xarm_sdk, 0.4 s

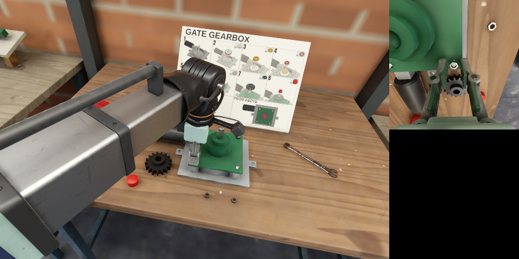R 694 51 67, 0 0 -100, -87 -50 0, 21. Base. Camera 384 -172 512, 59 44 -68, 64 -76 6
arm.set_servo_cartesian([694.5, 51.0, 67.2, -179.9, 0.0, -60.0])
arm.set_gripper_position(190)
base.move(0.0, 0.0, 0.0)

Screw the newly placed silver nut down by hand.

arm.set_servo_cartesian([694.5, 51.0, 67.2, -179.9, 0.0, 4.5])
